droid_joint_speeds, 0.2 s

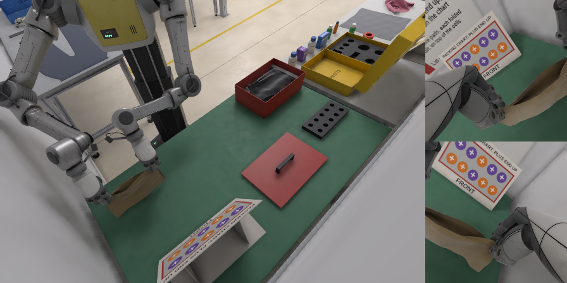R joints 55 37 -71 82 44 -44 36, 743 -109 973, 1 0 -100, 86 51 0, 1, tips 17 43 133, 25 60 135, 7 60 134, -11 46 60. L joints 33 8 -46 87 -8 -97 81, 646 57 972, 1 0 -100, -86 -51 0, 0, tips 16 -32 134, 24 -48 134, 6 -49 134, -11 -47 61. Torso joints 919. Base. Camera 1139 336 1727, -61 -2 -79, 12 99 -11

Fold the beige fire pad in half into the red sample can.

[0.03, 0.02, 0.11, 0.38, -0.19, -0.39, 0.41, 1.00, 0.000, 0.000, 0.000, 0.000, 0.000, 0.000, 0.000, 0.000, 0.000, 0.000, 0.000, 0.000, -0.04, 0.22, 0.14, 0.50, 0.13, -0.23, -0.31, 1.00, 0.000, 0.000, 0.000, 0.000, 0.000, 0.000, 0.000, 0.000, 0.000, 0.000, 0.000, 0.000, 0.000, 0.000, 0.000, 0.00]
